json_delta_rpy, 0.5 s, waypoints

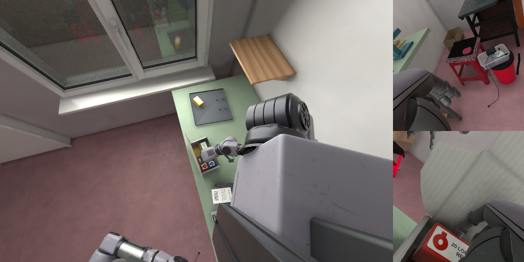R 159 -186 71, 19 16 -97, 79 57 24, 17, tips 22 32 125, 24 87 126, 5 40 64, -11 40 66, -27 37 59. L 383 390 70, 8 4 -100, 92 -39 6, 96, tips 15 12 123, 26 -105 124, 5 -106 125, -16 -106 122, -40 -102 103. Base. Head -74 69. Camera 175 -54 924, 10 -35 -93, -96 -27 0

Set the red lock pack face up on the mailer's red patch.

{"right": {"position": {"x": -2.3, "y": -1.7, "z": -4.3}, "rotation": {"roll": -4.1, "pitch": 4.7, "yaw": -0.2}, "grip": 0.02, "thumb": {"thumb_x": 0.8, "thumb_y": 8.9, "thumb_z": -2.4}, "index": {"index_x": -0.9, "index_y": -10.8, "index_z": -0.4}, "middle": {"middle_x": 0.0, "middle_y": 0.1, "middle_z": 0.0}, "ring": {"ring_x": -0.2, "ring_y": 0.0, "ring_z": -0.1}, "little": {"little_x": -0.3, "little_y": 0.1, "little_z": -0.4}}, "left": {"position": {"x": 0.0, "y": 0.4, "z": 0.3}}, "base": {"forward": 0.2, "left": 0.0, "turn_left": 0.0}}
